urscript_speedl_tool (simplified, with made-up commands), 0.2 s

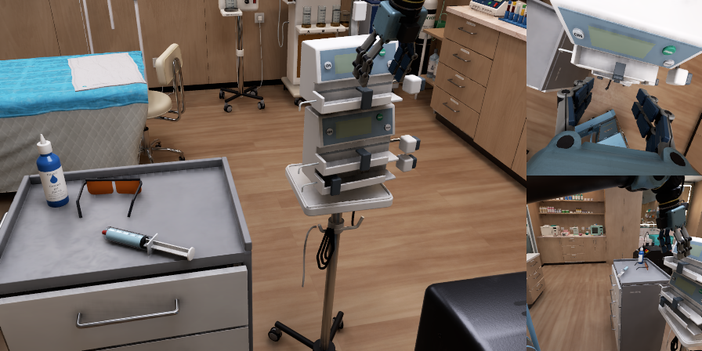R 252 326 1007, -13 94 31, 93 1 36, 82. Camera 1517, 0 50 87, 100 0 0

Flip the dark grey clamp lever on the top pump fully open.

speedl(in_tool([0.024, 0.003, 0.148, 0.01, 0.04, 0.00]), a=5)
rq_move(154)
